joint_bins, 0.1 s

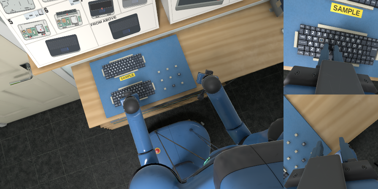R joints -14 -14 123 -17 -91 42, 416 -200 113, 37 -22 -90, -51 -86 0, 45. L joints -1 -11 108 0 -74 1, 456 213 40, 39 0 -92, 1 -100 0, 14. Torso joints 790. Base. Camera 216 192 1342, 17 -4 -98, -32 -95 -2

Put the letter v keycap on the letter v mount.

128 128 128 128 128 128 123 128 128 127 128 129 128 0 128 128 128 128
